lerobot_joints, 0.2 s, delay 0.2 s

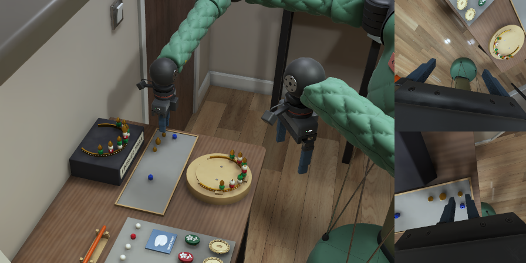R joints 83 54 -97 101 -97 78 -99, 781 -319 851, 0 0 -100, -55 -84 0, 24. L joints 99 55 -85 126 -79 97 -108, 608 205 1121, 0 0 -100, 0 -100 0, 110. Torso joints 661. Base. Camera 1145 1067 1948, -26 -74 -62, -95 31 3
{"right_j1.pos": 83.4, "right_j2.pos": 53.9, "right_j3.pos": -96.7, "right_j4.pos": 101.0, "right_j5.pos": -96.7, "right_j6.pos": 78.4, "right_j7.pos": -98.8, "right_grip.pos": 22, "left_j1.pos": 99.0, "left_j2.pos": 54.9, "left_j3.pos": -85.1, "left_j4.pos": 125.8, "left_j5.pos": -79.0, "left_j6.pos": 96.8, "left_j7.pos": -108.3, "left_grip.pos": 100, "t1.pos": 660.9, "forward.pos": 0.0, "left.pos": 0.0, "turn_left.pos": 0.0}

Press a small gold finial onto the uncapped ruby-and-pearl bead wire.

{"right_j1.pos": 81.7, "right_j2.pos": 53.3, "right_j3.pos": -97.1, "right_j4.pos": 99.8, "right_j5.pos": -97.8, "right_j6.pos": 76.8, "right_j7.pos": -99.1, "right_grip.pos": 22, "left_j1.pos": 99.0, "left_j2.pos": 54.9, "left_j3.pos": -85.1, "left_j4.pos": 125.7, "left_j5.pos": -79.0, "left_j6.pos": 96.8, "left_j7.pos": -108.3, "left_grip.pos": 100, "t1.pos": 661.0, "forward.pos": 0.2, "left.pos": 0.1, "turn_left.pos": 0.0}
